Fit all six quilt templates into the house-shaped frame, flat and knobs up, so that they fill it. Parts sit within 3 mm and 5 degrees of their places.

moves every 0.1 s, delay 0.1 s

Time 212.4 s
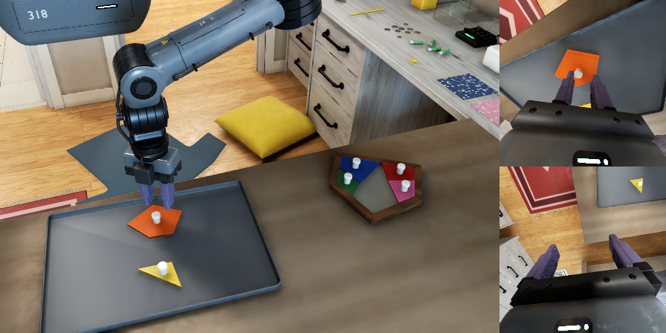C539 R391570345500600500594500533094e377509419 L452664421500600500596500472032e515566447

L497507499
L500505500
hold
hold
hold
L500503500
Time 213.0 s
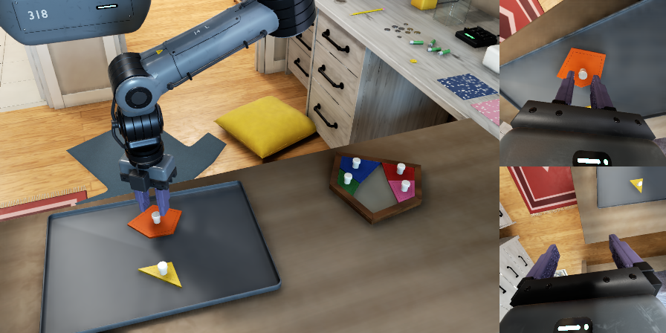C539 R391571345500600500594500533094e377509419 L450666421500600500596500472032e512569446

L501506500
L501511500
L500515500
L499513500
L500508500
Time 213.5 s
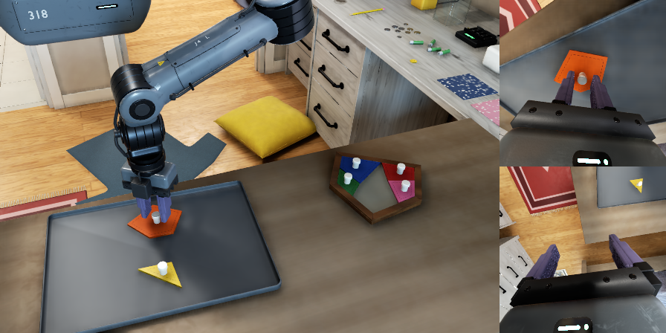C539 R391571345500600500594500533094e377509419 L450672421500600500596500472032e512572446

L500504500
L500501500500499500500
L500500500
L500500500500500500468
hold
hold
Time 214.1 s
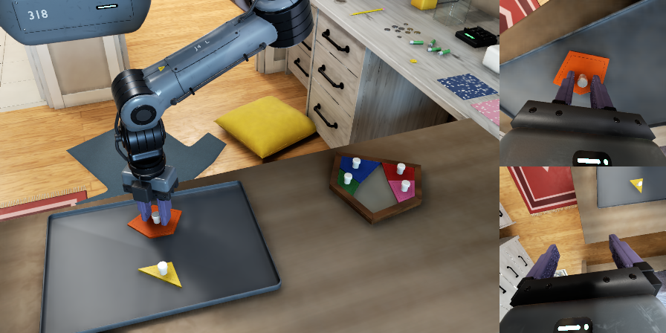C539 R391571345500600500594500533094e377509419 L450673420500600500596500473032e512573446

hold
hold
hold
hold
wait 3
L500493500
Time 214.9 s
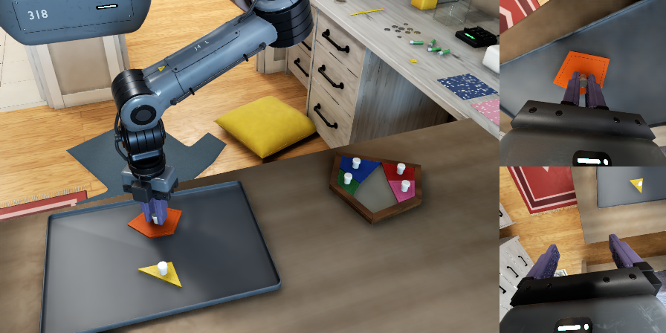C539 R391571345500600500594500533094e377509419 L450673420500600500596500473016e512573446

L501485500
L504477500500502500500e505481502
L510472502500506500500e511478505
L523478504500513500500e519483515
L535488506501520500500e525487521
